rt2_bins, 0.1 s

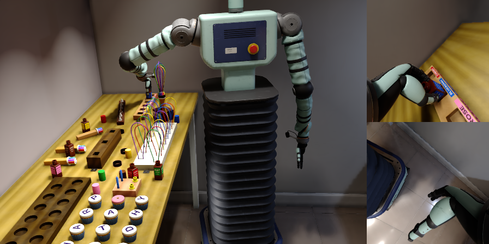R 55 -335 555, -67 24 -70, 64 -27 -72, 81, tips 13 -10 103, 18 89 104, 3 90 105. L 461 438 881, -3 -3 -100, -98 18 2, 24, tips 13 -19 104, 17 -56 105, 3 -56 105. Base. Camera -1796 318 1588, 93 -3 -37, -6 -100 -6

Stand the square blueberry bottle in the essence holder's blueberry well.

0 128 128 128 128 128 128 0 128 128 128 128 128 128 128 128 128 128 127 128 128 127 128 225 128 128 128 128 128 128 128 128 128 128 128 128
